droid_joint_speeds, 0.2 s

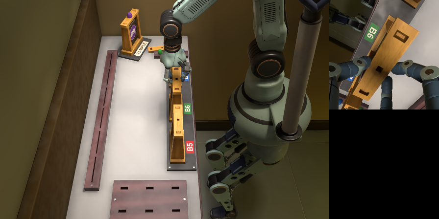R joints 1 -2 130 0 47 -1, 302 -7 184, -6 0 -100, 100 -1 -6, 28, tips 0 -30 146, 13 13 142, -13 13 142. Torso joints 269. Base. Camera 336 952 1095, 0 -66 -75, -100 0 -1

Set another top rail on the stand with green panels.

[0.00, 0.01, 0.00, 0.00, -0.01, 0.00, 0.90, 0.000, -0.020, 0.008, 0.006, 0.010, 0.006, -0.006, 0.010, 0.006, 0.000, 0.000, 0.000, 0.00]
